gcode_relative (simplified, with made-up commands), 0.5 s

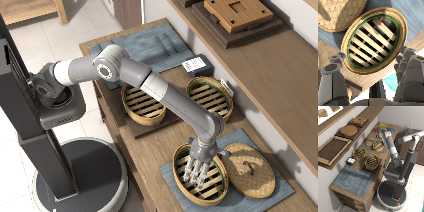R 533 -512 957, 0 -1 -100, -75 -66 0, 149, tips 0 -87 176, 30 87 178, 0 85 178, -30 87 178. Base. Camera 148 -1014 2134, 23 57 -79, 93 -37 0

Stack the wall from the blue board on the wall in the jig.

G91 G1 X1.1 Y-0.9 Z-6.3 A0.2 B-0.1 C-31.4 S129.1
M100 (thumb) 0.0 8.7 -0.3
M100 (index) 0.0 -8.6 -0.3
M100 (middle) 0.0 -7.4 0.3
M100 (ring) 0.0 -7.7 -0.2
